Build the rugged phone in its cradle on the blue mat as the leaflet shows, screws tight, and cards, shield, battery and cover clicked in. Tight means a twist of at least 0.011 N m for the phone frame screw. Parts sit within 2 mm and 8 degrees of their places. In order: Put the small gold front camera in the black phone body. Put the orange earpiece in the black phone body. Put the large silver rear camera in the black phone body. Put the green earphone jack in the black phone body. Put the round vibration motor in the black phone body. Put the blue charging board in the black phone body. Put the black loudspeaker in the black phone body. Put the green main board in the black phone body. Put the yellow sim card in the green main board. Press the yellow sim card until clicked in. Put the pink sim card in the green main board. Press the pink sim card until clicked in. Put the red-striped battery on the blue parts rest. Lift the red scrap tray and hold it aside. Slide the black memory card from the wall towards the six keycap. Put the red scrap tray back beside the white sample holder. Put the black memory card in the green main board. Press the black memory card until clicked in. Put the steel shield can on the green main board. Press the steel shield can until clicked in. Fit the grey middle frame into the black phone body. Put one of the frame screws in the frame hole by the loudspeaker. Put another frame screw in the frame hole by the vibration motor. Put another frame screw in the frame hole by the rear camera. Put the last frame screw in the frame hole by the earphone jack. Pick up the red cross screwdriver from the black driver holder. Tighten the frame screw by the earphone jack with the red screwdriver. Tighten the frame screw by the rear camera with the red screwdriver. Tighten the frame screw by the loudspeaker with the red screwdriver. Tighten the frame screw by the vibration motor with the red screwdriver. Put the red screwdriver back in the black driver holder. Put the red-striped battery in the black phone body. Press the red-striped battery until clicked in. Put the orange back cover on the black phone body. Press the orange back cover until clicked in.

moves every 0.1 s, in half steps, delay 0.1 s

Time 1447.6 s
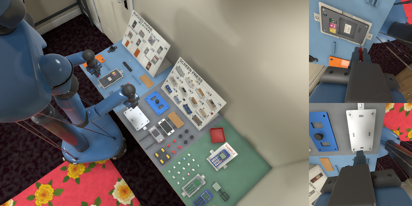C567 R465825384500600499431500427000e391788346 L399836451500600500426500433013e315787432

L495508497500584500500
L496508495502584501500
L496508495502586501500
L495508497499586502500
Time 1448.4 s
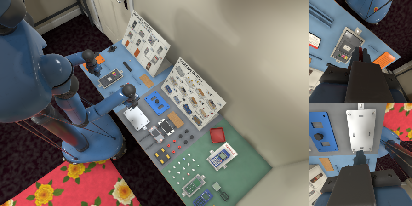C567 R465825384500600499431500427000e391788346 L398836451501600500413501549013e315787432

hold
hold
L498498499
L499498497499492502500
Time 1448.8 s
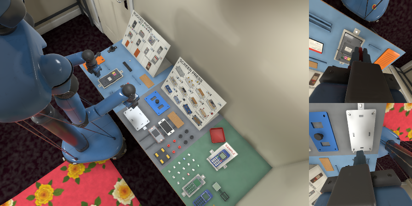C567 R465825384500600499431500427000e391788346 L398836451501600500417501556013e314787432

L499500494500452500500
L496504495500410500500
L496504495500392500500
L499502494502388501500
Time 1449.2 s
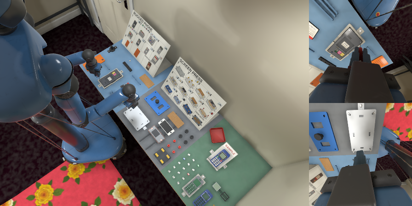C567 R466825384500600499431500427000e391788346 L398835451501600500401501513013e315787432

L501502496502388501500
L499502497500386500500
L499504497500386500500
L498504496500386500500
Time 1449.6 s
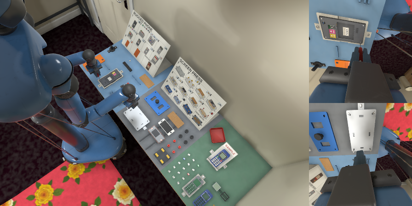C567 R466825384500600499431500427000e391788346 L399835451500600500426500433013e315787433

L497502498500388500500
L497502498500388500500
L498502496500386500500
L498504496500388500500
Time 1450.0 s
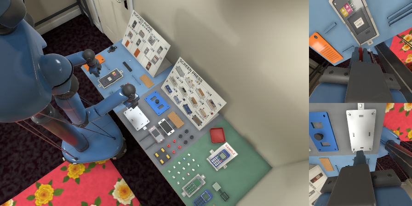C567 R465825384500600499431500427000e391788346 L399835451500600500503500400013e316787433

L497504498500388500500
L497502498500386500500
L497502498500386500500
L498504496500388500500
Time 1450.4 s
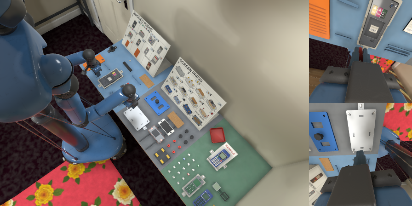C567 R465825384500600499431500427000e391788346 L399835451500600500578500438013e316787432

L498504496500388500500
L498502496502386501500
L496502495502386501500
L496502495500388500500
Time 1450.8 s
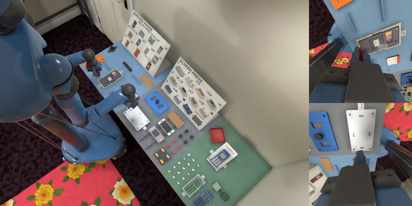C567 R465825384500600499431500427000e391788346 L399835451499600500598501519013e316787432

L496502495501388498500
L496504495501394498500
L498506496500434500500
L498508496500478500500
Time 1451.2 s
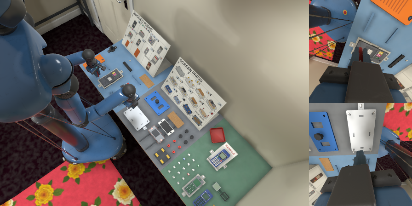C567 R465825384500600499431500427000e391788346 L398835451500600500555500583013e315787432

L496508495
hold
L496508495
hold
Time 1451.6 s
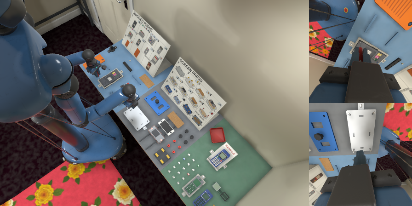C567 R465825384500600499431500427000e391788346 L398836451501600500552500586013e315787432

hold
L497508498499520502500
L497506498499554502500
L496508495502576501500
L496508495502582501500
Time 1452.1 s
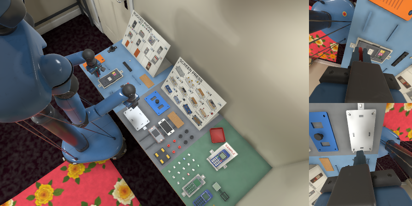C567 R465825384500600499431500427000e391788346 L398836451500600499572500569013e315787432

L495508497500584500500
L498508496499584502500
L498508496501584503500
L498508496499586502500
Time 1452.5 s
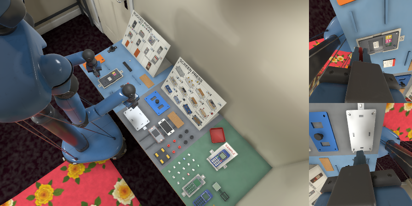C567 R465825384500600499431500427000e391788346 L399836451500600500599500514013e315787432

L496508495500584500500
L496508495500584500500
L496508495500586500500
L498508496499584502500
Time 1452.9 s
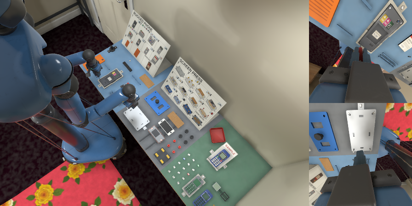C567 R465825384500600499431500427000e391788346 L399836451500600500588500452013e315787432

L498508496499584502500
L496508495500584500500
L496508495500584500500
L496508495502586501500
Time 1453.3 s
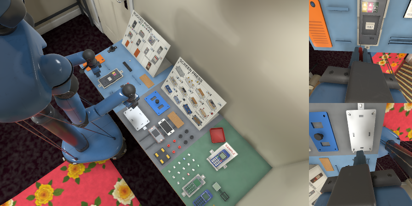C567 R465825384500600499431500427000e391788346 L399836451500600500543500410013e315787432

L496508495500586500500
L496508495500584500500
L495510497500584500500
L495508497500584500500
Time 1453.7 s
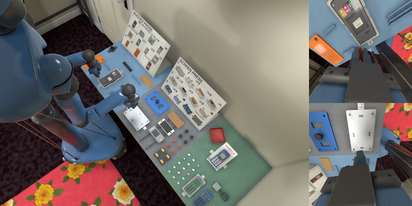C567 R465825384500600499431500427000e391788346 L399836451500600500480500402013e315787432

L496508495502584501500
L496508495502584501500
L497508498499584502500
L497508498499584502500
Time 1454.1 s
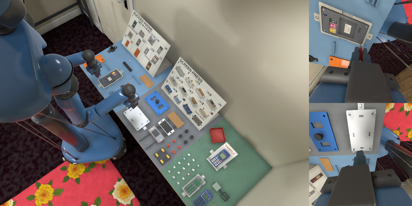C567 R465825384500600499431500427000e391788346 L399836451501600500426501433013e315787432

L496508495502586501500
L494508494503586499500
L495508497500584500500
L495508497499584502500
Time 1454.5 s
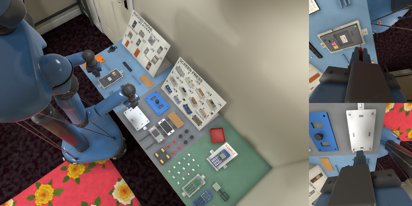C567 R465825384500600499431500427000e391788346 L399836451501600501400501490013e315787433

L495508497500584500500
L495508497500584500500
L495508497500566500500
L496508495502532501500
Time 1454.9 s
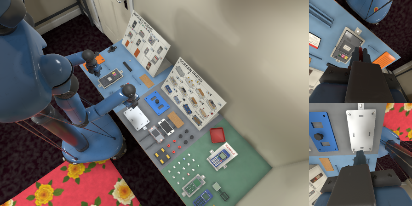C567 R465825384500600499431500427000e391788346 L398836451501600500413501549013e314787432

hold
L498508496499502502500
hold
hold
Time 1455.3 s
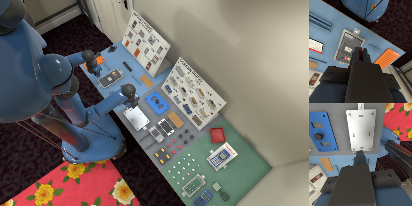C567 R465825384500600499431500427000e391788346 L398836451501600500417500556013e314787432

L498498499
L498498496500494500500
L498502496500452500500
L498504496500410500500
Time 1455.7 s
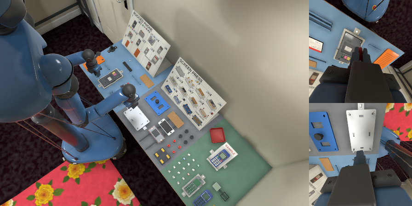C567 R465825384500600499431499427000e391788346 L398835451501600500413501550013e315787432

L498502496500392500500
L499502494502388501500
L501502496502388501500
L499502497500386500500
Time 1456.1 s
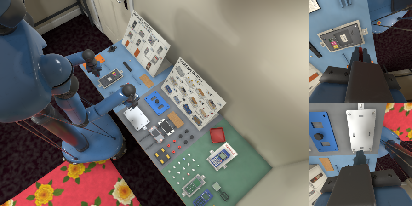C567 R465825384500600499431500427000e391788346 L399835451500600501405500470013e315787432

L498504496500386500500
L498504496500388500500
L498502496500388500500
L498502496500388500500
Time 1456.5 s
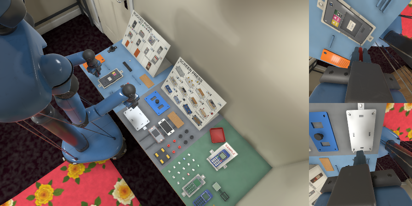C567 R465825384500600499431500427000e391788346 L399835451500600500461500408013e316787433

L497504498500388500500
L497504498500386500500
L497502498500386500500
L498502496500388500500
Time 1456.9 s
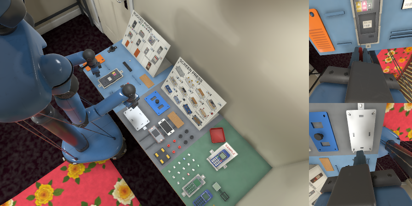C567 R465825384500600499431500427000e391788346 L399835451500600500545500411013e316787432

L498504496500388500500
L497504498500386500500
L497502498500386500500
L499502494502388501500
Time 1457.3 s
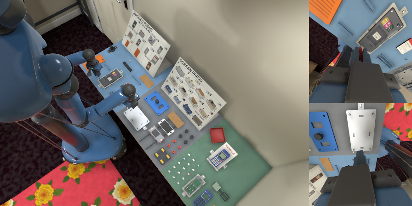C567 R465825384500600499431500427000e391788346 L399835451500600499597500477013e316787432

L497502493502388501500
L496502495500388500500
L496504495501388498500
L496504495501394498500
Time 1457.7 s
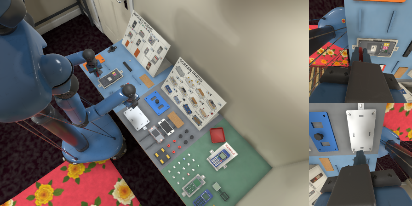C567 R466825384500600499431499427000e391788346 L399835451500600499581501559013e316787432

L498504496500434500500
L497506498500478500500
L495508497
L496508495
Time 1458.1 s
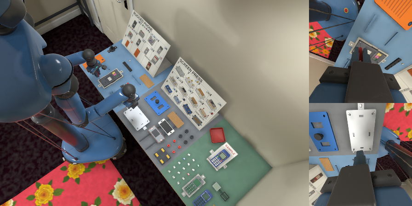C567 R465825384500600499431500427000e391788346 L398836451500600499552500586013e315787432

L496508495
hold
hold
L497508498499520502500
L497508498499552502500
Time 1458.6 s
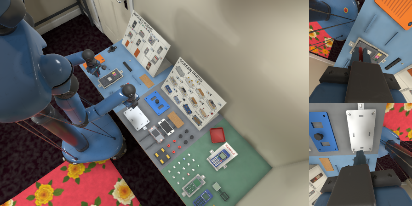C567 R465825384500600499431500427000e391788346 L398836451501600500552500586013e315787432

L496508495502576501500
L498508496502584501500
L495508497500584500500
L496508495500584500500
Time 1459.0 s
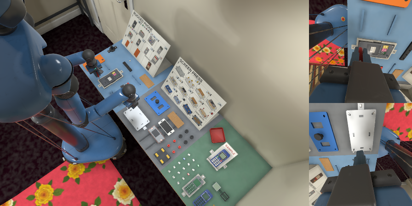C567 R465825384500600499431500427000e391788346 L398836451500600500586500551013e315787432

L496508495502584501500
L498508496501584503500
L497508498499584502500
L498508496499586502500
